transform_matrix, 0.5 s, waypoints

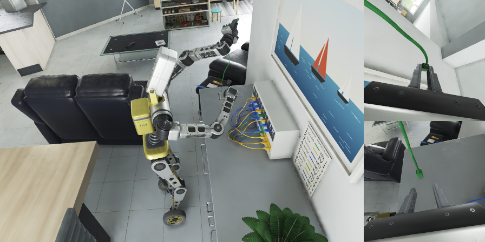R 514 131 1091, 1 72 -69, 100 -4 -3, 40. L 587 174 1592, 58 74 34, -53 2 85, 15. Base. Camera 59 -1157 2114, 7 74 -67, 98 -19 -10
right matrix: 0.051 0.999 0.013 0.514 0.693 -0.045 0.720 0.131 0.719 -0.028 -0.694 1.091; gripper: 0.040
left matrix: -0.626 -0.526 0.576 0.587 0.670 0.015 0.742 0.174 -0.399 0.850 0.343 1.592; gripper: 0.015
base: 0.000 0.000 0.000

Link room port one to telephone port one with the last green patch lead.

right matrix: 0.097 0.995 0.028 0.509 0.681 -0.087 0.727 0.177 0.726 -0.051 -0.686 1.090
left matrix: -0.625 -0.526 0.576 0.587 0.671 0.015 0.742 0.174 -0.399 0.850 0.343 1.592; gripper: 0.000
